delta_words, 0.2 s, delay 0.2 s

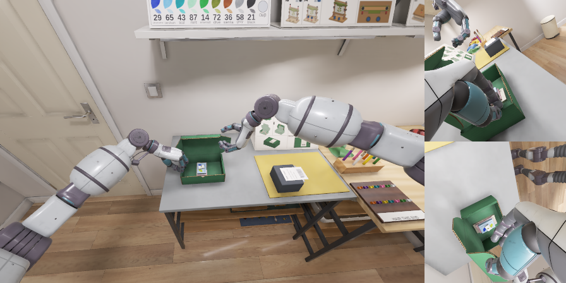R 57 474 553, -71 44 55, 0 78 -62, 36, tips 21 29 153, 30 86 154, 6 86 154. L -164 636 489, 21 98 2, -97 22 -5, 0, tips 21 -50 153, 30 -64 154, 6 -62 152. Base. Camera 1524, 0 67 74, 100 0 0

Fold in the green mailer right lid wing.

R right 26 down 11 away 23 tipnear 17 cw 4 tipright 1 open 2t500499500i500501500m500502500 L left 1 down 10 tipnear 1t501497500i500501499m500498502 B500500500
